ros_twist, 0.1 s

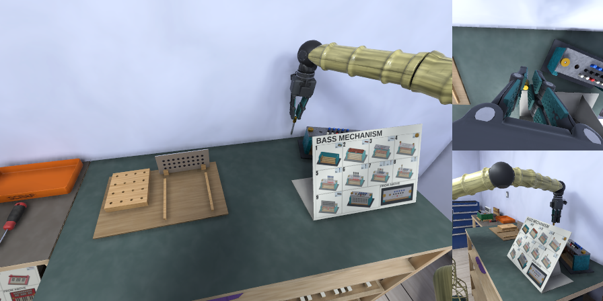R 882 -366 228, -3 2 -100, -17 -99 -2, 13. Base. Head -5 41. Camera 135 -9 692, 75 -7 -65, -9 -100 0

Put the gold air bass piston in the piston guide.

twist: {linear: {x: 0.051, y: -0.248, z: 0.009}, angular: {x: 0.07, y: 0.01, z: -0.16}}
gripper: {position: 0.010}
cmd_vel: {linear: {x: 0.000, y: 0.000}, angular: {z: 0.00}}
head: {pan: 0.00, tilt: 0.00}
